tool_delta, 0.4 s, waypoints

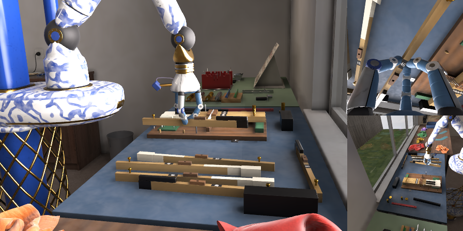R 28 271 1095, 0 100 0, 37 0 93, 6, tips 0 -15 145, 5 8 142, -5 8 142. Base. Camera 1137, -1 23 97, 100 5 0

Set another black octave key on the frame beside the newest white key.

R489546480498499565507t500524486i479483481m520484483 B500500500
